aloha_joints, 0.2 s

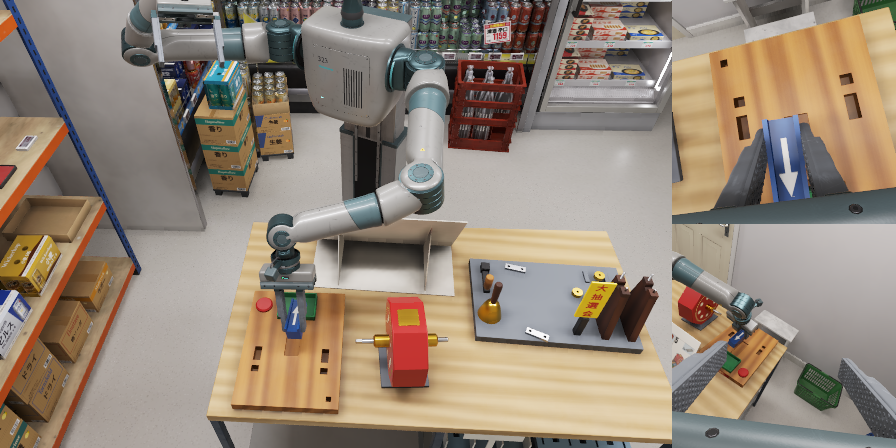R joints 92 53 -29 128 -86 90 24, 511 -199 610, 66 56 -51, 72 -66 20, 128. L joints 84 26 -96 78 -116 81 78, 779 206 117, 31 22 -92, 38 -92 -9, 35. Torso joints 801. Base. Camera 1337 666 1216, -60 -35 -72, -48 88 -3
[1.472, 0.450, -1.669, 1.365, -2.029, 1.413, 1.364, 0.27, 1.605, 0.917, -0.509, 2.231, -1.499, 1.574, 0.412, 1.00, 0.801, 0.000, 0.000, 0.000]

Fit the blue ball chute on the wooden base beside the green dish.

[1.421, 0.394, -1.679, 1.254, -2.060, 1.364, 1.374, 0.19, 1.605, 0.917, -0.509, 2.232, -1.499, 1.574, 0.413, 1.00, 0.801, 0.000, 0.000, 0.000]
